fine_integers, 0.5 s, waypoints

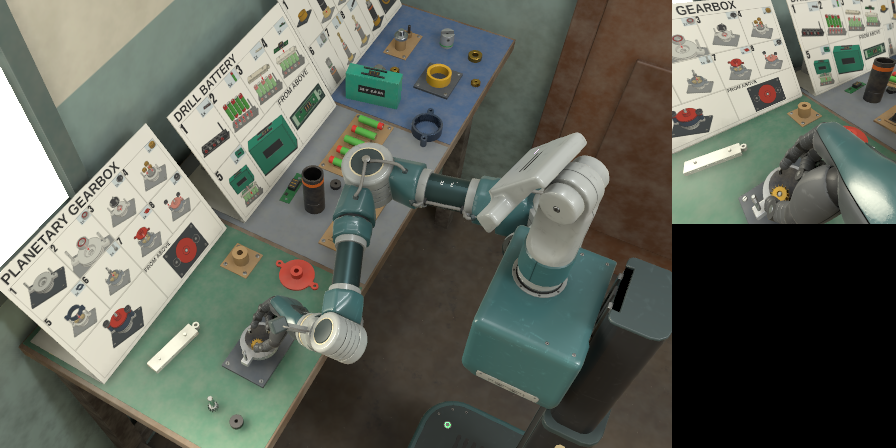R 476 173 94, 50 40 -77, 62 -78 0, 20, tips 15 22 124, 15 72 125, 6 44 74, -10 40 66, -21 39 60. Base. Camera 48 621 1265, 29 -51 -81, -88 -47 -2
47604,17284,9366,-26027,-9117,-9490,2021,1543,2237,12415,1510,7160,12545,605,4356,7410,-999,4003,6606,-2148,3880,5992,0,0,0

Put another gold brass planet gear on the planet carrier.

49076,-151,15902,-27096,-8219,-8844,3043,1544,1601,12414,1509,7796,12545,599,4376,7442,-1003,4007,6608,-2121,3883,6004,17,1,0
